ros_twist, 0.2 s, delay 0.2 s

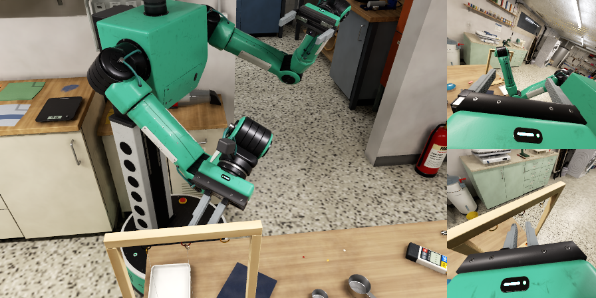R 547 -544 402, -7 -87 -48, -97 -4 22, 18. L 521 43 598, -19 -98 -8, -96 17 22, 110. Camera 784 -879 905, -38 69 -61, 88 48 0

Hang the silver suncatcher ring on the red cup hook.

right_twist: {linear: {x: -0.030, y: 0.156, z: 0.017}, angular: {x: -0.01, y: 0.01, z: -0.01}}
right_gripper: {position: 0.059}
left_twist: {linear: {x: 0.000, y: 0.003, z: 0.000}, angular: {x: 0.00, y: 0.00, z: 0.00}}
left_gripper: {position: 0.110}
